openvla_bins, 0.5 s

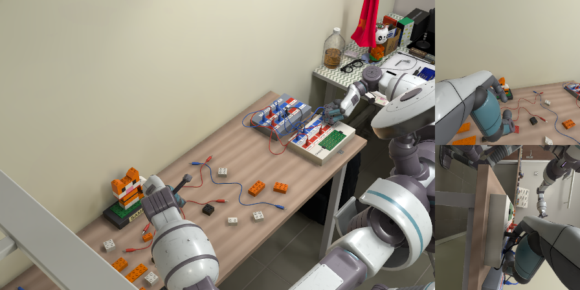R 431 -123 2334, -86 28 43, -20 60 -77, 0, tips 23 45 133, 29 69 137, 9 56 79. L -133 155 1718, 40 30 87, 74 45 -50, 10, tips 24 -37 134, 26 -80 135, 8 -54 93. Camera 1560, -1 -73 -68

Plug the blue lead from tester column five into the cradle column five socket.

128 129 130 128 128 128 0 128 128 128 128 128 128 128 128 128 128 128 128 128 128 128 22 128 128 128 128 128 128 128 128 128
